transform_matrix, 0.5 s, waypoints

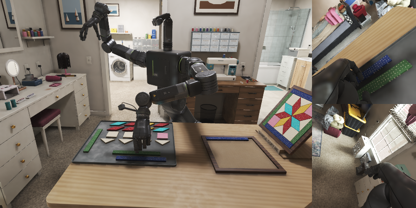R 344 -394 474, 0 0 -100, 100 0 0, 96, tips 15 -12 123, 21 106 124, 4 106 125, -13 107 122, -28 104 102. L 574 310 27, 1 0 -100, -77 -64 -1, 15, tips 17 -26 107, 17 -68 108, 6 -44 74, -10 -41 66, -21 -39 60. Base. Camera 1059 851 514, -69 -63 -35, -67 74 1
right matrix: 0.000 1.000 -0.002 0.344 1.000 0.000 0.002 -0.394 0.002 -0.002 -1.000 0.474; gripper: 0.096; thumb: 0.015 -0.012 0.123; index: 0.021 0.106 0.124; middle: 0.004 0.106 0.125; ring: -0.013 0.107 0.122; little: -0.028 0.104 0.102
left matrix: 0.643 -0.766 0.006 0.574 -0.766 -0.643 0.003 0.310 0.001 -0.007 -1.000 0.027; gripper: 0.015; thumb: 0.017 -0.026 0.107; index: 0.017 -0.068 0.108; middle: 0.006 -0.044 0.074; ring: -0.010 -0.041 0.066; little: -0.021 -0.039 0.060
base: 0.000 0.000 0.000

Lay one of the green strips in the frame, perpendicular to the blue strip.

right matrix: 0.000 1.000 -0.001 0.344 1.000 0.000 0.002 -0.394 0.002 -0.001 -1.000 0.474
left matrix: 0.643 -0.766 0.001 0.580 -0.766 -0.643 -0.004 0.303 0.004 0.002 -1.000 0.005; ring: -0.010 -0.041 0.065
